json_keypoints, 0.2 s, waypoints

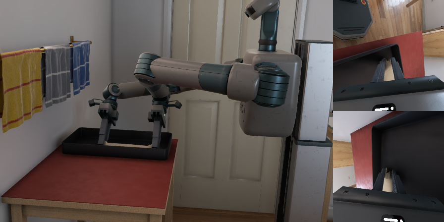R 692 -70 30, 0 67 -75, -8 -74 -66, 24. L 462 -59 38, -1 66 -75, 7 75 66, 24. Base. Camera 275 1408 539, 10 -97 -23, -99 -11 3
{"right": {"points": [692.1, -150.2, 119.5, 693.6, -53.9, 44.7, 690.1, -86.6, 15.5]}, "left": {"points": [463.1, -138.7, 127.9, 463.5, -42.5, 52.7, 460.5, -75.7, 23.4]}, "base": [0.0, 0.0, 0.000]}

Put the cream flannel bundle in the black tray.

{"right": {"points": [705.2, -148.9, 122.3, 706.8, -52.6, 47.3, 703.3, -85.4, 18.1]}, "left": {"points": [451.0, -137.2, 130.9, 451.2, -41.1, 55.7, 448.3, -74.2, 26.4]}, "base": [0.1, 0.0, 0.000]}
